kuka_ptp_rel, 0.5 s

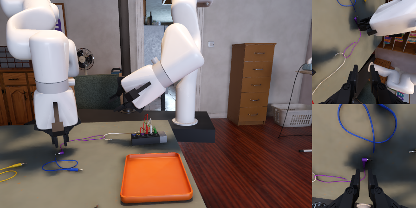R joints 23 33 11 91 -6 69 4, 530 -40 843, -18 -11 -98, 53 -85 0, 16. L joints 13 0 -8 137 68 67 -40, 448 113 930, -5 -85 -53, -1 -53 85, 24. Camera 1050 296 1074, -97 -11 -24, -11 99 -1

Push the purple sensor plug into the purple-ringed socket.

R: PTP_REL {A1 0.10, A2 0.90, A3 -0.09, A4 0.56, A5 -0.19, A6 -1.46, A7 0.17}
